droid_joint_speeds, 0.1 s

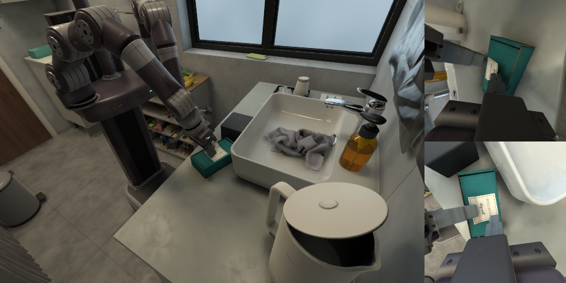R joints -12 45 18 74 27 32 -88, 564 -26 86, 16 28 -95, 97 -21 10, 0. L joints -25 21 62 83 -163 39 85, 522 16 65, 78 -17 -61, -59 13 -79, 0. Torso joints 701. Base. Camera 911 -391 559, -52 56 -64, 77 63 -7

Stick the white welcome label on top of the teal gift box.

[-0.20, 0.33, -0.09, -0.30, -0.09, -0.01, 0.28, 1.00, -0.01, -0.01, 0.00, 0.01, 0.01, 0.01, 0.00, 1.00, 0.000, 0.000, 0.000, 0.00]
